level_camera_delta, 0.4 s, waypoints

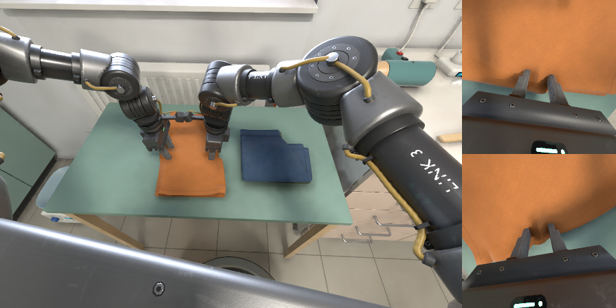R -65 545 405, -16 99 0, 1 0 100, 36. L -213 546 408, 12 99 0, -1 0 -100, 36. Base. Camera 563, 0 81 59, 100 0 0

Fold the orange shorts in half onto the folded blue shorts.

R500504501500501500496 L499504500500500500496 B500500500
